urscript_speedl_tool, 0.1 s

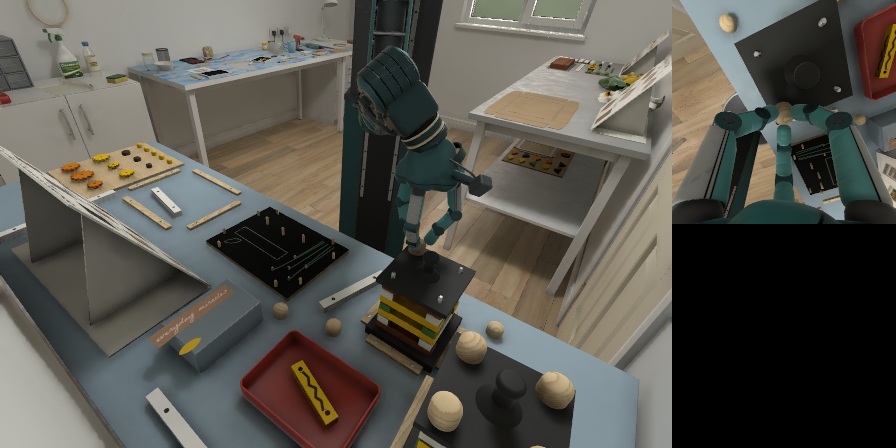R 146 338 444, 2 99 -13, -100 2 1, 18, tips 0 -16 153, 15 9 153, -16 9 153. Base. Camera 501, 2 58 81, 100 -3 0

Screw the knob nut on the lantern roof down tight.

speedl(in_tool([-0.002, 0.001, 0.012, 0.00, 0.02, 1.74]), a=5)
rq_move(227)
set_thumb([0.000, 0.000, 0.000])
set_index([0.000, 0.000, 0.000])
set_middle([0.000, 0.000, 0.000])
set_base([0.000, 0.000, 0.00])
